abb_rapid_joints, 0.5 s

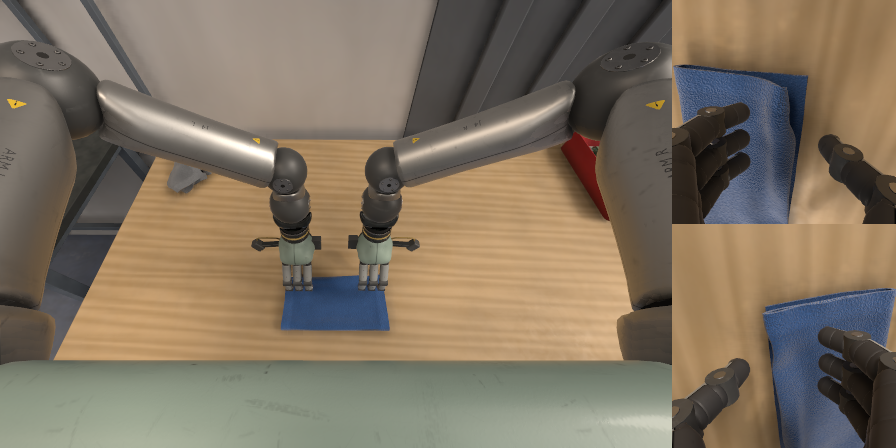R joints 96 19 -124 109 -58 6 -2, 391 -84 860, -19 1 -98, -98 1 19, 55, tips 0 -37 145, 23 35 147, 0 36 146, -23 35 147. L joints 96 18 -124 109 -58 6 -3, 390 86 860, -19 0 -98, 98 -1 -19, 55, tips 0 37 145, 23 -36 147, 0 -35 147, -23 -35 147. Torso joints 787. Base. Head 0 57. Camera 126 0 1499, 54 0 -84, 0 -100 0
T_ROB_R: MoveAbsJ [95.9,18.6,-123.8,109.1,-58.1,6.2,-2.1], vmax, fine, tool0;
T_ROB_R: g_MoveTo 55.4;
T_ROB_R: Set_thumb [0.0,-37.3,145.2];
T_ROB_R: Set_index [23.0,35.4,146.8];
T_ROB_R: Set_middle [0.0,35.8,146.4];
T_ROB_R: Set_ring [-23.0,35.2,146.7];
T_ROB_L: MoveAbsJ [96.2,18.4,-124.1,109.4,-58.2,6.1,-2.5], vmax, fine, tool0;
T_ROB_L: g_MoveTo 55.1;
T_ROB_L: Set_thumb [0.0,37.4,145.0];
T_ROB_L: Set_index [23.0,-35.6,147.2];
T_ROB_L: Set_middle [0.0,-35.5,146.9];
T_ROB_L: Set_ring [-23.0,-35.2,146.8];
Set_torso [786.6];
Set_base [0.0,0.0,0.0];
Set_head [0.0,57.3];

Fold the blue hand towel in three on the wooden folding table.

T_ROB_R: MoveAbsJ [101.6,20.5,-121.0,118.7,-60.7,-0.1,4.9], vmax, fine, tool0;
T_ROB_R: g_MoveTo 56.1;
T_ROB_R: Set_thumb [0.0,-38.2,145.2];
T_ROB_R: Set_index [23.0,35.7,146.8];
T_ROB_R: Set_middle [0.0,36.0,146.3];
T_ROB_R: Set_ring [-23.0,35.9,146.2];
T_ROB_L: MoveAbsJ [102.6,20.0,-122.3,119.1,-59.8,0.1,4.6], vmax, fine, tool0;
T_ROB_L: g_MoveTo 55.4;
T_ROB_L: Set_thumb [0.0,37.0,144.8];
T_ROB_L: Set_index [23.0,-36.0,147.2];
T_ROB_L: Set_middle [0.0,-35.7,147.2];
T_ROB_L: Set_ring [-23.0,-34.9,147.0];
Set_base [-0.1,0.0,0.0];
